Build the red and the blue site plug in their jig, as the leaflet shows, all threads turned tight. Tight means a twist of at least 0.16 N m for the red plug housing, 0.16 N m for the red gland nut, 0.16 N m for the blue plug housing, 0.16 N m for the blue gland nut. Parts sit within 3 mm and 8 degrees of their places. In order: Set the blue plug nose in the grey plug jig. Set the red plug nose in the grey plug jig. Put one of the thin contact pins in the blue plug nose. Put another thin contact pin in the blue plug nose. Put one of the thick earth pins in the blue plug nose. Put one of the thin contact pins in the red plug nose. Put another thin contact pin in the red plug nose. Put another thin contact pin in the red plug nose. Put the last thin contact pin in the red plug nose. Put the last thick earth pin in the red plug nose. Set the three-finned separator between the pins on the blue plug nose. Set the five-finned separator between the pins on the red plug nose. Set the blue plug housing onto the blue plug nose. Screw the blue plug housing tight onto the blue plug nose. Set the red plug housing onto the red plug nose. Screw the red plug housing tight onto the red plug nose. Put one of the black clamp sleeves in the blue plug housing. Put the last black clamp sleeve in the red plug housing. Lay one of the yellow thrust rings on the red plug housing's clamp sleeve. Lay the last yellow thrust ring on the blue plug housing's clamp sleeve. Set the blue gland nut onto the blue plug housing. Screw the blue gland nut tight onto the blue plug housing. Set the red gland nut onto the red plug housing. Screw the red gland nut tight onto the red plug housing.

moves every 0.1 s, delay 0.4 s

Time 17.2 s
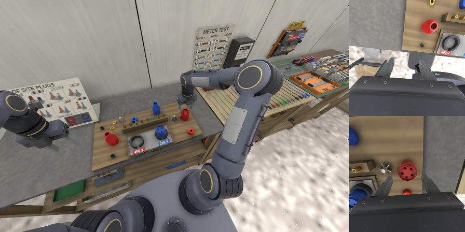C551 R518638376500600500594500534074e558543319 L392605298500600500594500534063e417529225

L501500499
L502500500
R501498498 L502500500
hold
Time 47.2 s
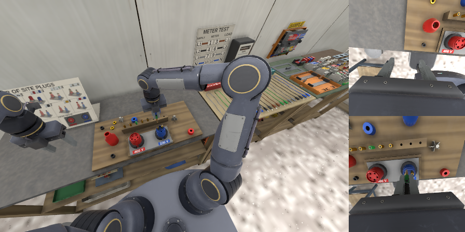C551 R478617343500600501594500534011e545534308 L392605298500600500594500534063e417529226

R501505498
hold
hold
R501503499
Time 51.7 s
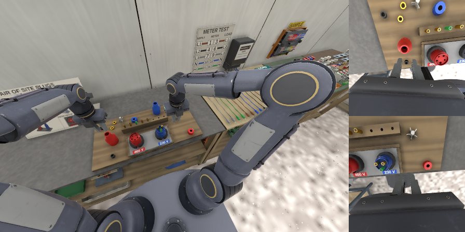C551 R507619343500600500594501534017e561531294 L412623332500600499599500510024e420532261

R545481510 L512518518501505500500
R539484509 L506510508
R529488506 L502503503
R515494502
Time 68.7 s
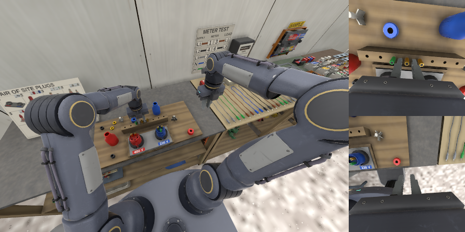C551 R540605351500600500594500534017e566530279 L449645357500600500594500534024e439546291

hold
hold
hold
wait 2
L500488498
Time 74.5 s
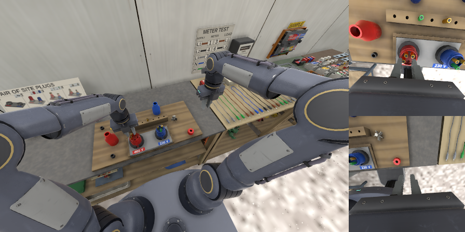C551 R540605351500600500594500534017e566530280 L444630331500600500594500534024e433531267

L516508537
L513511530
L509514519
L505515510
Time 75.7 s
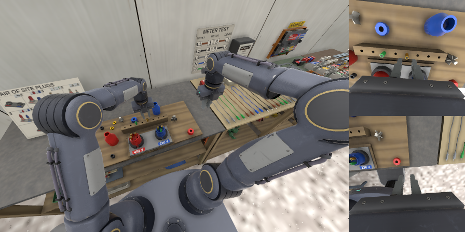C551 R540605351500600500594500534017e566529279 L457636360500600500594500534024e443545290

L499520498
L500517499
L500511499
L500505499
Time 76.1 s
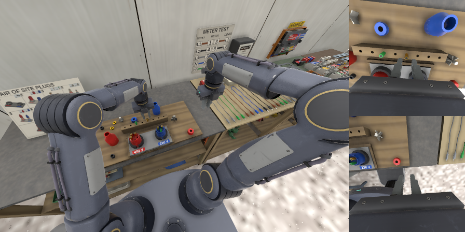C551 R540605351500600500594500534017e566530279 L457640360500600500594500534024e443546291

hold
L499500498
L499500499500500500476
L499499499
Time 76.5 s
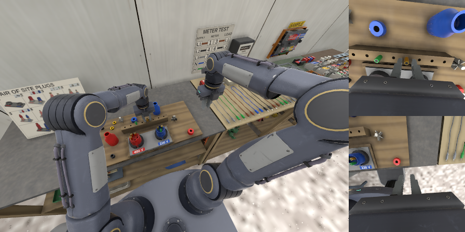C551 R540605351500600500594500534017e566530279 L457645360500600500594500534024e444548293

L500499499
hold
hold
hold
hold
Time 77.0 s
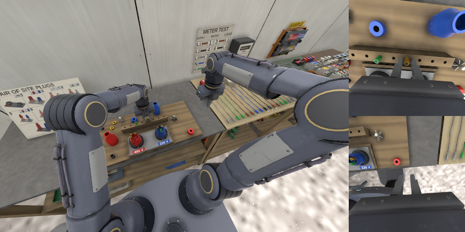C551 R540605351500600500594500534017e566530279 L457645360500600500594500534011e444548293

hold
L499488499
L499476499
L500468498
L500468497
L498471492
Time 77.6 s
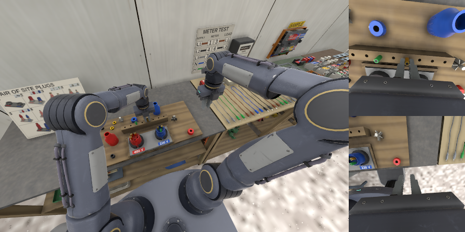C551 R540605351500600500594500534017e566529279 L457644360500600500594500534011e444547293

L495475484
L493476473
L491474464
L489474457
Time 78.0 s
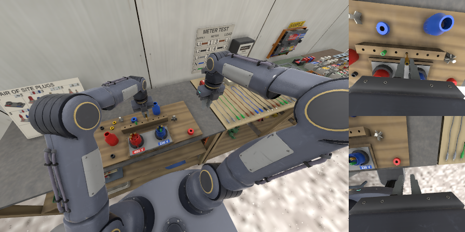C551 R540605351500600500594500534017e566530279 L457631359500600500594500534011e443543288

L488478455500500500500
L488485456
L489493460
L491502468
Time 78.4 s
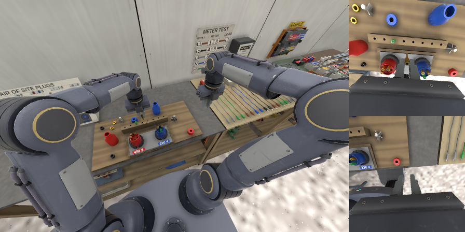C551 R540605351500600500594500534017e566529279 L454621346500600500594500534011e438534274

L494509478
L497516486
L498518492
L499513496
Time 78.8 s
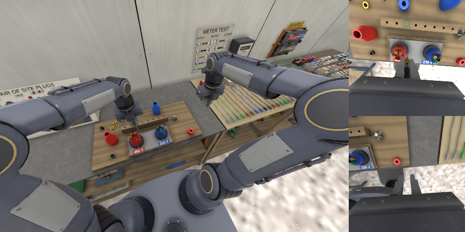C551 R540605351500600500594500534017e566530280 L450618331500600501594500534011e432529260

hold
hold
hold
L500502498
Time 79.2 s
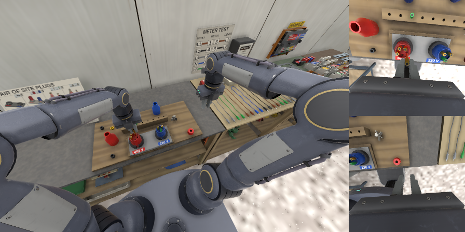C551 R540605351500600500594500534017e566530280 L449624327500600500594500534011e432529260

L500506498
L500508498
L500507499
L500509499
L499512499
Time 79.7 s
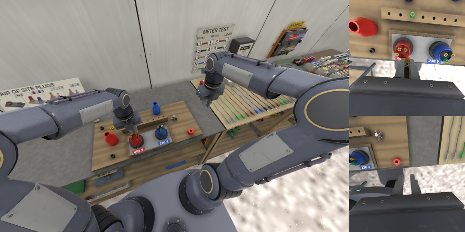C551 R540605351500600500594500534017e566530280 L449626327500600500594500534011e432529260

L499515499
L500516499
L500515499
L500513499
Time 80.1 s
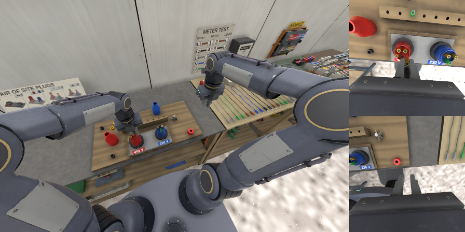C551 R540605351500600500594500534017e566530280 L449630327500600500594500534011e432530262

L499509499
L500506499
L500503499
hold
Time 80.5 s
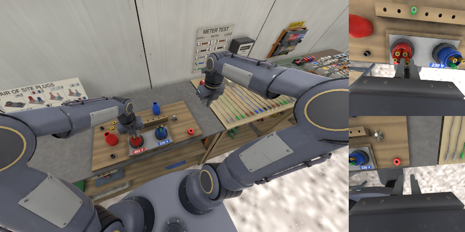C551 R540605351500600500594500534017e566530280 L449636327500600500594500534011e433531266

hold
L500500499500500500510
L500500499500500500506
hold
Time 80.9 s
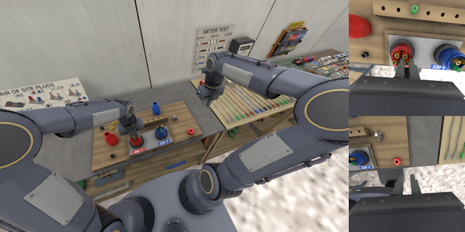C551 R540605351500600500594500534017e566529280 L449638327500600500594500534011e433531267

hold
hold
L499499498
hold
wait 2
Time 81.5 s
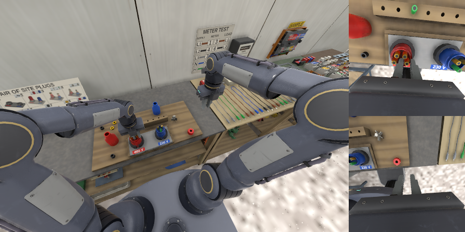C551 R540605351500600500594500534017e566530280 L449638327500600500594500534017e434531267

L500491499
L500482500500500500507
L499480504
L496484510
L492487522
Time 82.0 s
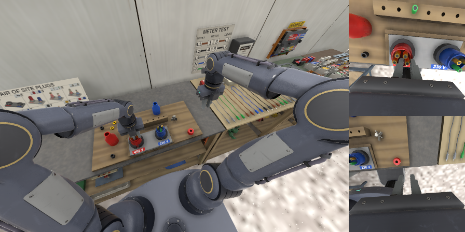C551 R540605351500600500594500534017e566530280 L448638327500600500594500534017e433531266

L490491532
L487496541
L487501541
L488506536
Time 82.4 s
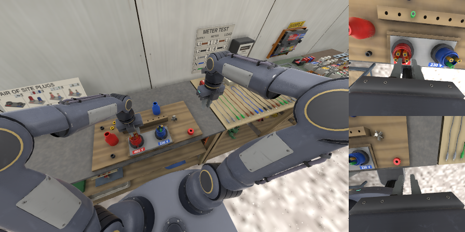C551 R540605351500600500594500534017e566530280 L448631330500600500594500534024e433531266

L491511528
L494515518
L496516510
L498510503
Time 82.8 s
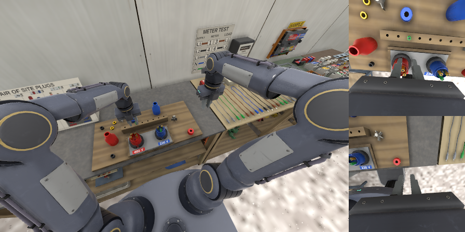C551 R540605351500600500594500534017e566530279 L443630346500600499594500534024e434537278

L499504500
hold
hold
L500507499
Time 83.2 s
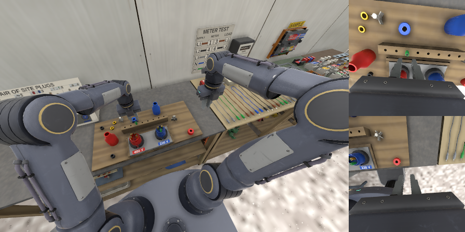C551 R540605351500600500594500534017e566530279 L441636353500600500594500534024e434541284

L500515499
L499520499
L499518499
L500512499
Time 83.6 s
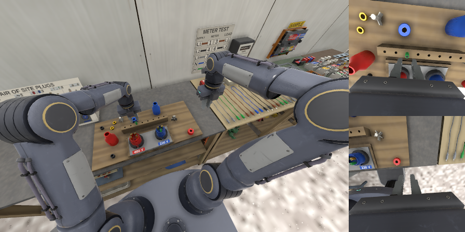C551 R540605351500600500594500534017e566529279 L441636354500600500594500534024e434541285

L500505499501500500500
hold
hold
hold
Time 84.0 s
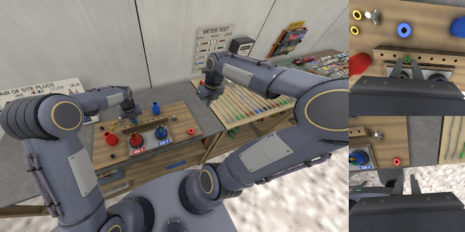C551 R540605351500600500594500534017e566530279 L440644354500600500594500534024e434543288

L500500499500500500476
hold
hold
hold
hold
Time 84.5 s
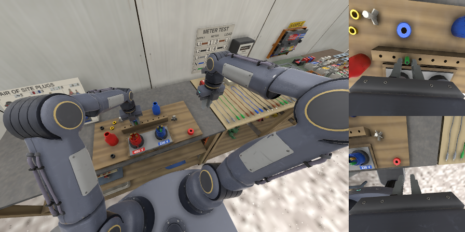C551 R540605351500600500594500534017e566530279 L440645354500600500594500534024e434543288

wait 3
L499486499
L499472499
L500463498
L501462495
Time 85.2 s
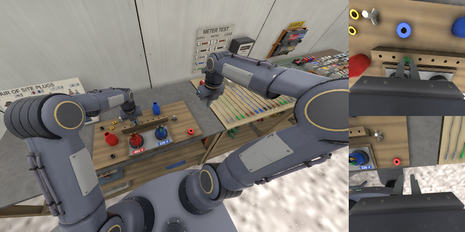C551 R540605351500600500594500534017e566530279 L441645354500600500594500534011e434544288

L502462486
L504463475
L507466462
L508471454
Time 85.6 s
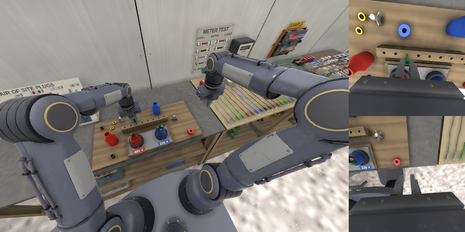C551 R540605351500600500594500534017e566529279 L441634353500600500594500534011e434539282

L508481453
L508491455
L507503462
L505512472
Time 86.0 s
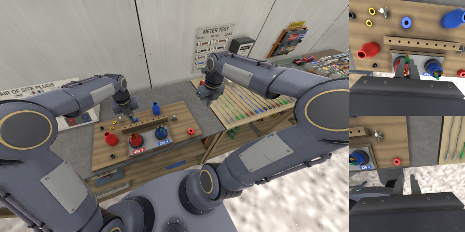C551 R540605351500600500594500534017e566529279 L443620342500600501594500534011e432531267

L503519482
L502521489
L500514495
L500505498
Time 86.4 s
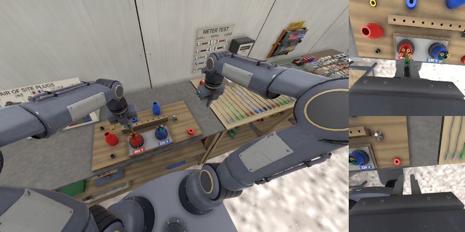C551 R540605351500600500594500534017e566530280 L446618326500600501594500534011e429528255

hold
hold
L500502499
L499506499
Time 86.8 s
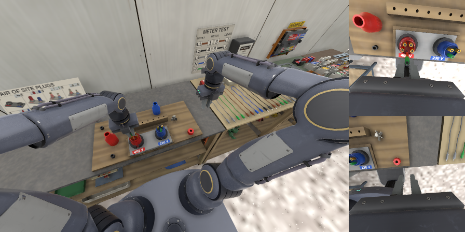C551 R540605351500600500594500534017e566530280 L446624322500600500594500534011e429528255

L499508499
L500507499
L500509499e505500505
L500512499
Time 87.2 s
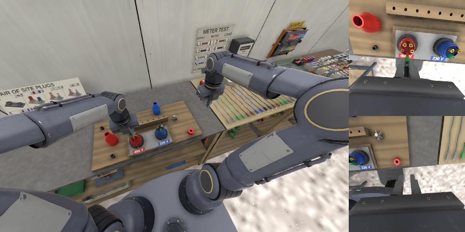C551 R540605351500600500594500534017e566530280 L446626322500600500594500534011e429528256

L500515499
L500517499
L500515499
L500512499
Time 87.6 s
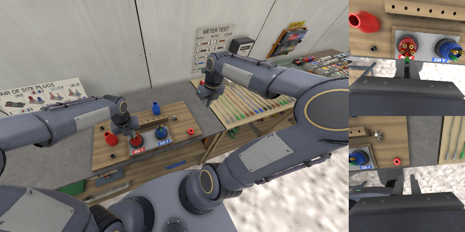C551 R540605351500600500594500534017e566530280 L446630322500600500594500534011e431529258

L499509499
L499506499
hold
hold
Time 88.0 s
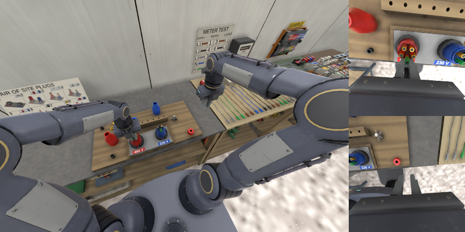C551 R540605351500600500594500534017e566530280 L446636322500600500594500534011e432530262

hold
L500500499500500500510
L500500499500500500506
hold
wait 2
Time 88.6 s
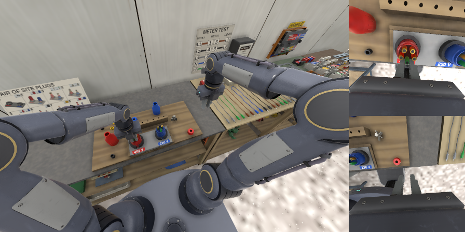C551 R540605351500600500594500534017e566530280 L446638322500600500594500534011e432530263

hold
hold
hold
L500489499
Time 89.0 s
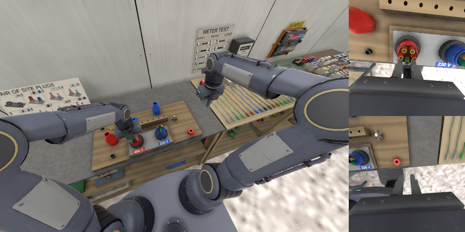C551 R540605351500600500594500534017e566530280 L446638322500600500594500534017e432530263

L499480499500500500514
L496479504
L491484510
L482490522
L474495531
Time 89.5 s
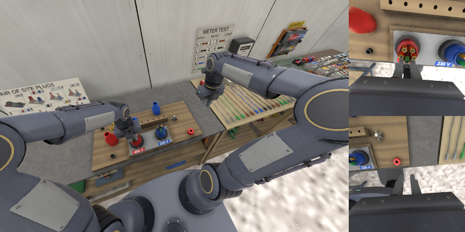C551 R540605351500600500594500534017e566530280 L446634322500600500594500534017e431529261

L469501537
L467505539
L467508540
L467510540
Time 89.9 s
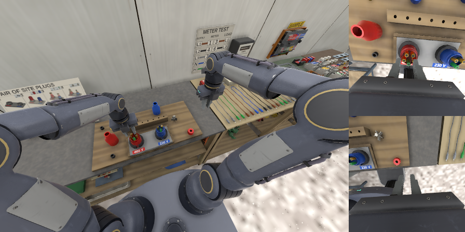C551 R540605351500600500594500534017e566530280 L439630331500600500594500534031e430531264

L467512541
L467514540
L469515537
L472516534
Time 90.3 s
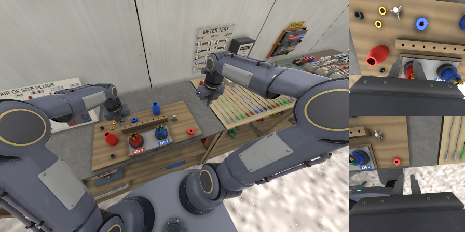C551 R540605351500600500594500534017e566530279 L426633348500600500594500534031e428538278

L479516526
L486514517
L493507508
hold
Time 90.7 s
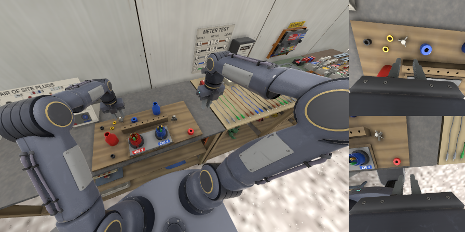C551 R540605351500600500594500534017e567529279 L413639364500600499594500534031e424550292

L500499499
hold
L500501499
L500508499
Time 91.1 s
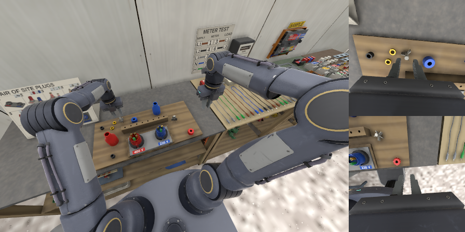C551 R540605351500600500594500534017e567530279 L410643369500600500594500534031e422555297

L499516499
L499519499
L499518499
L500512499
L500506499
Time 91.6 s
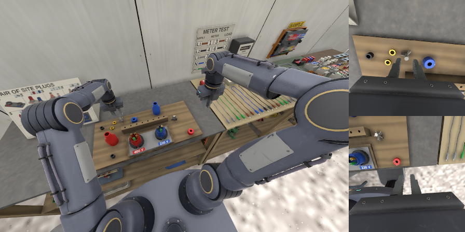C551 R540605351500600500594500534017e566529279 L410645369500600500594500534031e422556298

hold
hold
L500499499500500500469
hold
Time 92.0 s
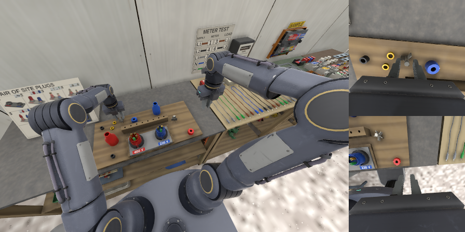C551 R540605351500600500594500534017e567529279 L409652369500600500594500534031e422559299

hold
hold
hold
hold
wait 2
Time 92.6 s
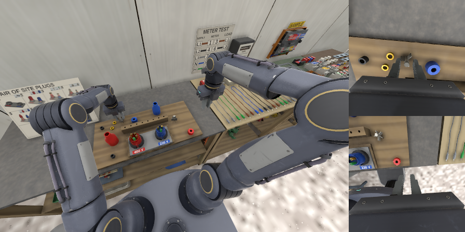C551 R540605351500600500594500534017e567529279 L409652369500600500594500534018e422559299

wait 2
L502487498501498500500
L507475496501496500500
L518467491500493500500
L529467486499491500500
L539467484500489500500
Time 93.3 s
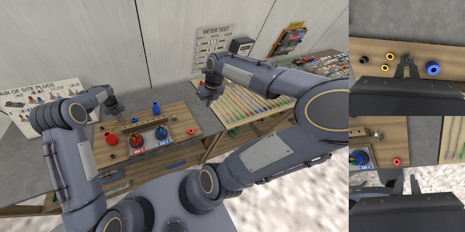C551 R540605351500600500594500534017e567530279 L409652369500600500594500534012e422558299

L543471481500488500500
L547474480500488500500
L547478480499488500500
L548481480500488499500
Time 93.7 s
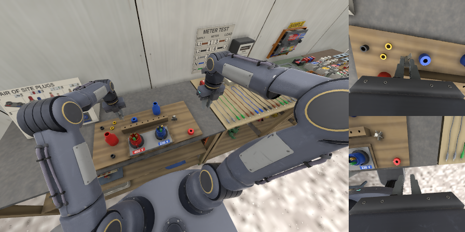C551 R540605351500600500594500534017e567530279 L418639365500600501590500544012e428548292

L549483479500489499500
L550484478500489499500
L551486478500488500500
L551488478500488500500
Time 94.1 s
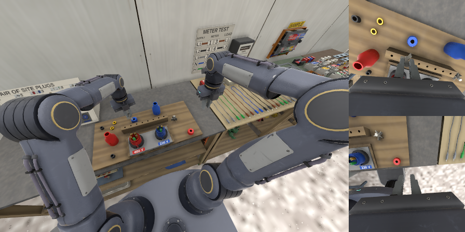C551 R540605351500600500594500534017e566529279 L437629357499600500581500559012e437540283

L551491478500488500500
L546496480500490499500
L542501482500491499500
L529507487499493500500
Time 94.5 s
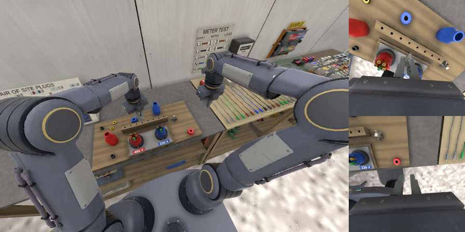C551 R540605351500600500594500534017e566529279 L458623349500600501570500572012e446535276

L517510492500495500500
L507507496500497499500
hold
L499499499500500500500
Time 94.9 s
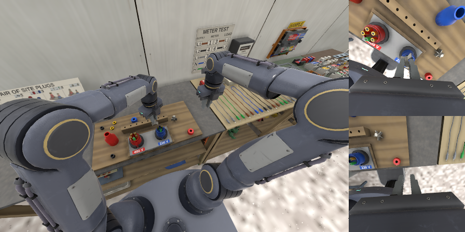C551 R540605351500600500594500534017e566530280 L476622341500600501559500581012e453534272

L499499499
hold
L499503499500499500500
L499506499500498500500
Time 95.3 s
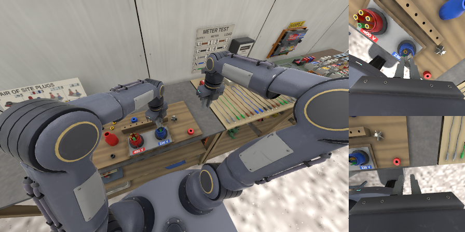C551 R539605351500600500594500534017e566530280 L480625340500600500556500583012e455534273

L499507499
L499507499
L499509499
L500510499
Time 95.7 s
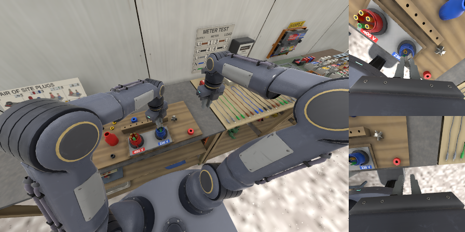C551 R540605351500600500594500534017e566530280 L479625340500600500555500583012e455534273

L500510498
L500509498
L499507499
L499505499
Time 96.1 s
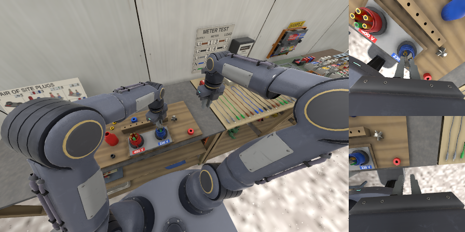C551 R540605351500600500594500534017e566530279 L479629340500600500555500584012e456535275

hold
hold
L500500499500500500510
L500500499500500500509
